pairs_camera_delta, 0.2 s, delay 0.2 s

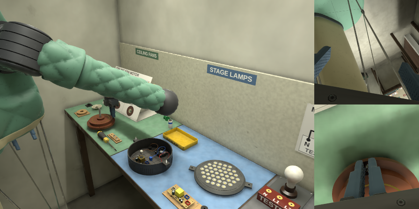R -280 67 1417, 2 91 41, 59 32 -74, 8. L -730 214 1249, 50 86 -13, 85 -52 -13, 110. Base. Camera 679, -2 -91 -41

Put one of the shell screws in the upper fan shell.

R: position x=+1 y=+1 z=+2 rotation rx=-0.1 ry=+0.0 rz=+0.0 grip=-3 | L: position x=+0 y=+0 z=+0 | base forward=+0 left=+0 turn_left=+0.0
